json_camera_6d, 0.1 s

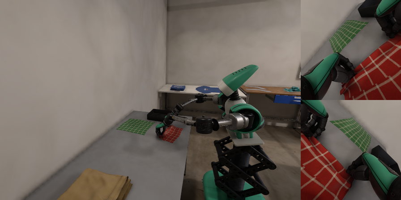R 179 255 1470, 3 96 27, -97 -4 25, 0, tips 13 53 121, 21 47 125, 2 47 124, -13 47 121, -28 49 109. L 97 304 1310, 2 96 28, 81 15 -56, 0, tips 16 -46 122, 21 -57 125, 4 -54 124, -12 -52 122, -27 -53 110. Base. Camera 681, -1 -96 -29
{"right": {"position": [0.179, 0.255, 1.470], "rotation": [-0.249, 0.270, -0.930, -0.968, -0.043, 0.247], "gripper": 0.000, "thumb": [0.013, 0.053, 0.121], "index": [0.021, 0.047, 0.125], "middle": [0.002, 0.047, 0.124], "ring": [-0.013, 0.047, 0.121], "little": [-0.028, 0.049, 0.109]}, "left": {"position": [0.097, 0.304, 1.310], "rotation": [0.579, -0.236, 0.780, 0.815, 0.147, -0.561], "gripper": 0.000, "thumb": [0.016, -0.046, 0.122], "index": [0.021, -0.057, 0.125], "middle": [0.004, -0.054, 0.124], "ring": [-0.012, -0.052, 0.122], "little": [-0.027, -0.053, 0.110]}, "base": [0.000, 0.000, 0.000]}

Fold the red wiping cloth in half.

{"right": {"position": [0.179, 0.253, 1.471], "rotation": [-0.250, 0.273, -0.929, -0.968, -0.038, 0.249], "gripper": 0.000, "thumb": [0.019, 0.076, 0.107], "index": [0.019, 0.030, 0.116], "middle": [0.005, 0.039, 0.120], "ring": [-0.013, 0.047, 0.121], "little": [-0.027, 0.049, 0.109]}, "left": {"position": [0.097, 0.303, 1.309], "rotation": [0.580, -0.234, 0.780, 0.814, 0.140, -0.563], "gripper": 0.000, "thumb": [0.020, -0.070, 0.109], "index": [0.020, -0.040, 0.118], "middle": [0.004, -0.048, 0.121], "ring": [-0.012, -0.052, 0.122], "little": [-0.027, -0.054, 0.110]}, "base": [0.000, 0.000, 0.000]}
